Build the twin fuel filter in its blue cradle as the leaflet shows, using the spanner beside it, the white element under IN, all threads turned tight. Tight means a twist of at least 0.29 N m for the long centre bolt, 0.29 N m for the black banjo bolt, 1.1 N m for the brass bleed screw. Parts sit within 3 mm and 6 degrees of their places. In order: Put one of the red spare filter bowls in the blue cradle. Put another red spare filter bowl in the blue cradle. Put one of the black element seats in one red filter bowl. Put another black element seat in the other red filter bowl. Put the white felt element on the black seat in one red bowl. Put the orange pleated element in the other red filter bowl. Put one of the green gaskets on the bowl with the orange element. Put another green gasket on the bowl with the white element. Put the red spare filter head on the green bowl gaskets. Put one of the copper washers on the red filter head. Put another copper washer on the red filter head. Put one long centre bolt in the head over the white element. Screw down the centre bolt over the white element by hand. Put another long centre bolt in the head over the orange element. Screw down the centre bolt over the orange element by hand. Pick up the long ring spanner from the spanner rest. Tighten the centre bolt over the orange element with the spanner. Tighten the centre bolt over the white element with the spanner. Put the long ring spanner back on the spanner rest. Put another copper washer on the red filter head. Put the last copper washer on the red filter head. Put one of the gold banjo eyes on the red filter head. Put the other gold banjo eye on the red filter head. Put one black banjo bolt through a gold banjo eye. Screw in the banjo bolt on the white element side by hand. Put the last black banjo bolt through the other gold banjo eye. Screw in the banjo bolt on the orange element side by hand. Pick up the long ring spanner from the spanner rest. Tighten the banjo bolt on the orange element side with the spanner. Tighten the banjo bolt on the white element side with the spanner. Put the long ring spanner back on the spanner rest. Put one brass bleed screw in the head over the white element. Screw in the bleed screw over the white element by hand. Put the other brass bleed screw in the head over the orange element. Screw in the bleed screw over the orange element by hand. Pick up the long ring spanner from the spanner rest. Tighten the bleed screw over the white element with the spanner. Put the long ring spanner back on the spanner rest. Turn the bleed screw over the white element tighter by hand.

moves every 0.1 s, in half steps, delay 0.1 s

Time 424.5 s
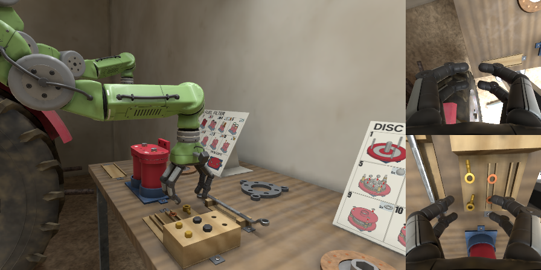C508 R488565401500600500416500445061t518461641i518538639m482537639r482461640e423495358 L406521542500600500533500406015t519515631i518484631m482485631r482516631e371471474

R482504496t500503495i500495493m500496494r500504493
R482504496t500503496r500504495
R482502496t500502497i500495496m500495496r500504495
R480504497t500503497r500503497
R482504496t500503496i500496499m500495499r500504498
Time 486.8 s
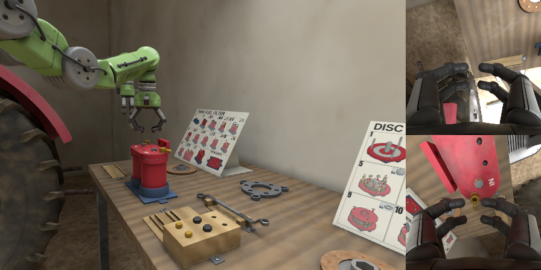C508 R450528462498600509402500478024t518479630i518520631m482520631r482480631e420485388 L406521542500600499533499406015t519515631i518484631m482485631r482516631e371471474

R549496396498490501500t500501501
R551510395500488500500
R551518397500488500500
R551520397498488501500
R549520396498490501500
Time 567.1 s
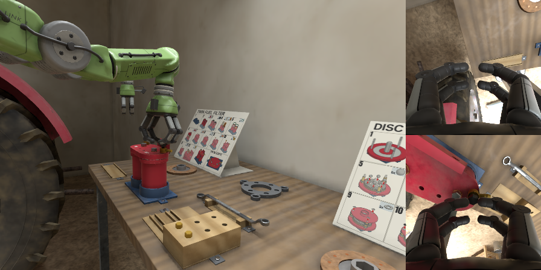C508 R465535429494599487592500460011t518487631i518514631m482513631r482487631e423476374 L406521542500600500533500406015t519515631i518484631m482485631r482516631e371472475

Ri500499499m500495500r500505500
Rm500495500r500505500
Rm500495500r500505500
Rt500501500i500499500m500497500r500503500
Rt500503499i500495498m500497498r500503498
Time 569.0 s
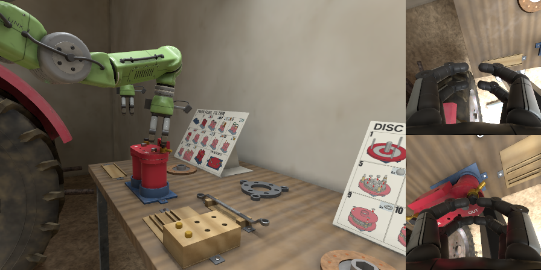C508 R462535433486599501495500400011t518487631i518514631m482506630r482494630e423484372 L406521542500600500533500406015t519515631i518484631m482485631r482516631e371472475

R504502512500620500500
R508502511500620500500
R510502510500620500500
R513502508500620500500
R515502504502620499500
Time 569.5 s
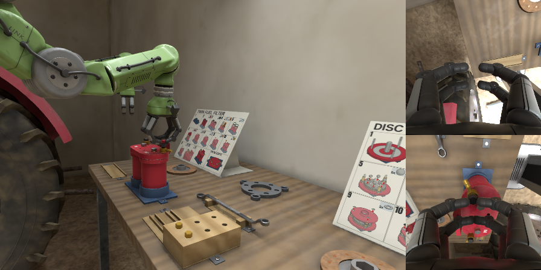C508 R465535437494599512409500459011t518487631i518514631m482506630r482494630e422491370 L406521542500600500533500406015t519515631i518484631m482485631r482516631e371472475

R516502501502620499500
R516502498500620500500
R515502494500620500500
R514502489500620500500
R513502488500618500500
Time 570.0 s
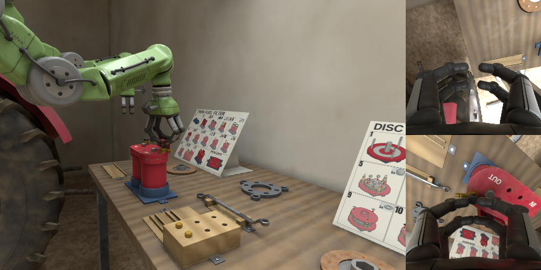C508 R470535436509599511421500562011t518487631i518513631m482506630r482494630e420494370 L406521542500600500533500406015t519515631i518484631m482485631r482516631e371472475

R509502486500618500500
R507502482502620499500
R504502482500620500500
R500502480500620500500
R496502481499620498500
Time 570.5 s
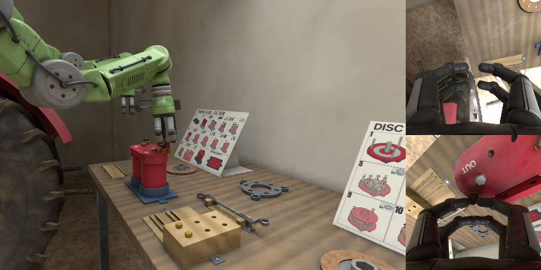C508 R471535432513599498518500598011t518487631i518513632m482506630r482494630e420495372 L406521542500600500533500406015t519515631i518484631m482485631r482516631e371472475

R492502483499622498500
R491502484500612500500t500506497i500490495m500493496r500507496
R493502490500572500500t500502499i500496499m500498499r500502499
Rt500499500i500501500m500501500r500499500
Rt500499500i500502500
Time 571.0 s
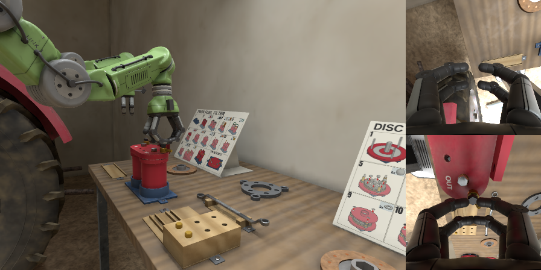C508 R470535429509599489581499559011t518486631i518513631m482507630r482493630e422494375 L406521542500600500533500406015t519515631i518484631m482485631r482516631e371472475

R500500497498500501500t500498500i500503500m500502500r500498500
Rt500497500i500504500m500502499r500498499
Rt500494500i500505500m500507500r500493500
R499500496t500497500i500502500m500508501r500492501
Rt500500499m500507501r500493501
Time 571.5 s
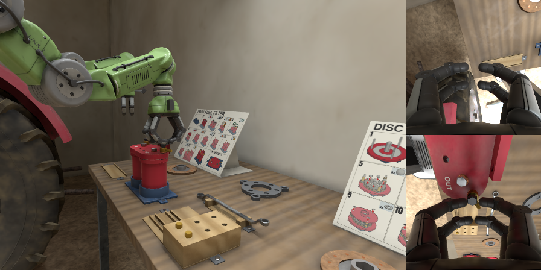C508 R470536429508599488581500559021t518481631i518518631m482512630r482488630e422494375 L406521542500600499533500406015t519515631i518484631m482485631r482516631e371472475

Ri500499499
Rt500502500m500502500r500498500
hold
Rr500499500
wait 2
R504498502502452499500
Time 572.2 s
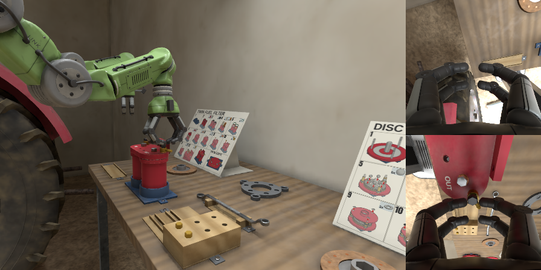C508 R470536429508599488581500559018t518483631i518517631m482516631r482483631e422494375 L406521542500600499533500406015t519515631i518484631m482485631r482516631e371472475

R508498507502404499500
R506498511500382500500
R504498512500380500500
R501498514500380500500
R498500514500380500500
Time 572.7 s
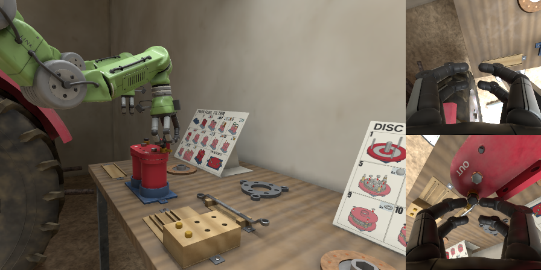C508 R471536433514599500495500600018t518483631i518517631m482516631r482483631e420495372 L406521542500600499533500406015t519515631i518484631m482485631r482516631e371472475

R495498514500380500500
R490500510501380502500
R487498510501380502500
R486500505502382499500
R484498502502382499500
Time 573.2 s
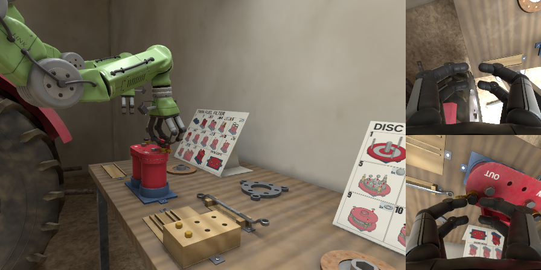C508 R469536437506599512409500542018t518483631i518517631m482516631r482483631e420494369 L406521542500600499533500406015t519515631i518484631m482485631r482516631e371472475

R482498499500380500500
R482498496500380500500
R484498492500380500500
R486498488500380500500
R488500487500380500500
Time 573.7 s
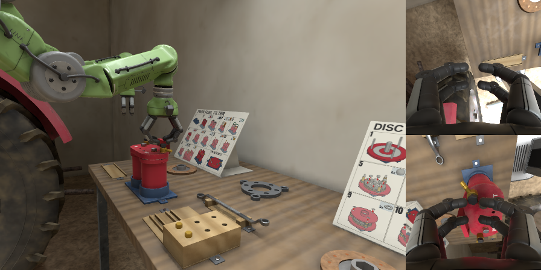C508 R464535436492599511421500439018t518483631i518517631m482516631r482483631e422490370 L406521542500600499533500406015t519515631i518484631m482485631r482516631e371472475

R491500484500380500500
R491498482501380502500
R496498481500380500500
R500498480500380500500
R503498480500380500500
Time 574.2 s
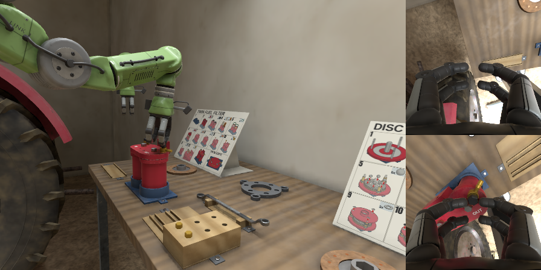C508 R463536432487599497518500402018t518483631i518517631m482516631r482483631e423483373 L406521542500600500533500406015t519515631i518484631m482485631r482516631e371472475

R507498482500380500500
R509500486500380500500
R510498487500388500500t500503500i500497500m500497500r500503500
R507498490500428500500t500505500i500495500m500495500r500505500
Rt500505500r500505500
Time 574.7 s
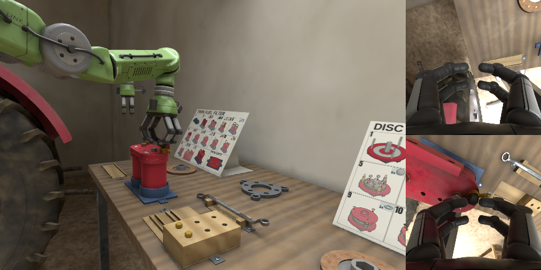C508 R465536428494599487591500458013t518486631i518515631m482515631r482485631e423477374 L406521542500600499533500406015t519515631i518484631m482485631r482516631e371472475

R500500497500496500500t500501500i500495500m500495500r500505500
Rt500499499i500499500m500495500r500505500
Rm500495500r500505500
Rm500495500r500505500
Rm500498500r500503500
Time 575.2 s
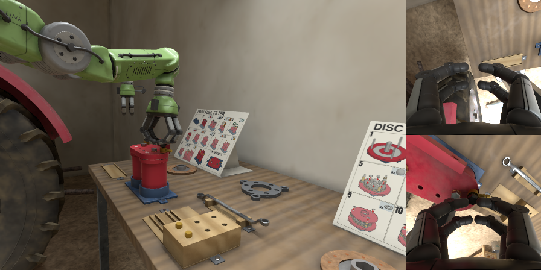C508 R465536428494599487592500460012t518485630i518513631m482508631r482492631e423477374 L406521542500600500533500406015t519515631i518484631m482485631r482516631e371472475

Rt500503499i500496498m500497498r500503498
Rt500504498i500494497m500496496r500504496
Rt500505499i500493497m500495497r500505497
Rt500505498
Ri500492496m500495497r500505497
Rt500506497i500490495m500494496
Rm500493496r500507496
R499500498500508500500t500507497i500489494r500507496
R494500502500548500500t500507496i500488493m500492495r500508495e504502502
R489500506500592500500
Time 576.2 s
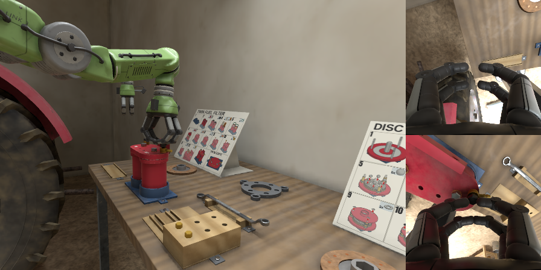C508 R465536429494599487589500454011t518486631i518513631m482506629r482494629e423477374 L406521542500600500533500406015t519515631i518484631m482485631r482516631e371472475

R489500508500616500500
R491500512500620500500
R495500514500620500500
R498500514500620500500
R501500514500620500500
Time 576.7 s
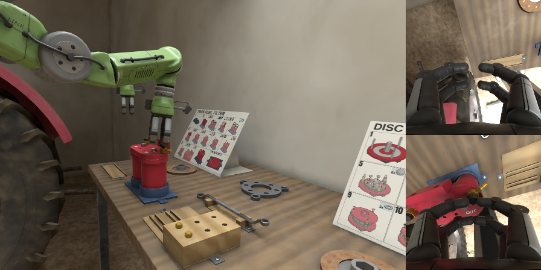C508 R462536432486599499506500400011t518486631i518513631m482506629r482494629e423484372 L406521542500600500533500406015t519515631i518484631m482485631r482516631e371472475

R505500514500620500500
R508500511500620500500
R512500509500620500500
R513500508500620500500
R515500504500620500500
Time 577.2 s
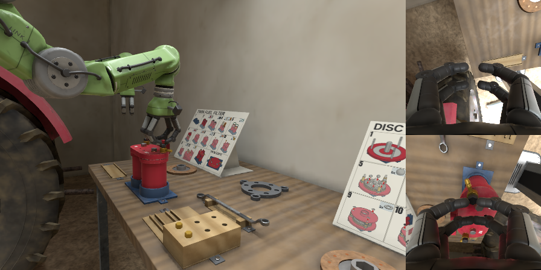C508 R465536437493599512414500449011t518486631i518513631m482506629r482494629e422491370 L405521542500600499533500406015t519515631i518484631m482485631r482516631e371472475

R516500501502620499500
R516500495500620500500
R515500494500620500500
R514500489500620500500
R512500486500620500500
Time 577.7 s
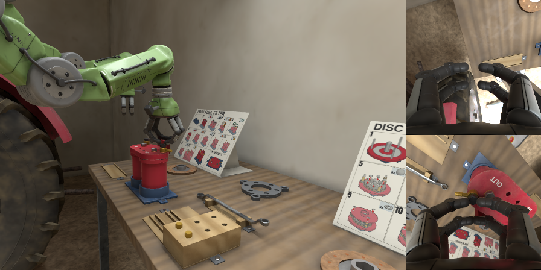C508 R469536437507599512415500553011t518486631i518513631m482506629r482494629e420495370 L406521542500600499533500406015t519515631i518484631m482485631r482516631e371472475

R511500484500620500500
R507500482500620500500
R503500480500620500500
R498500481500620500500
R496500481500620500500
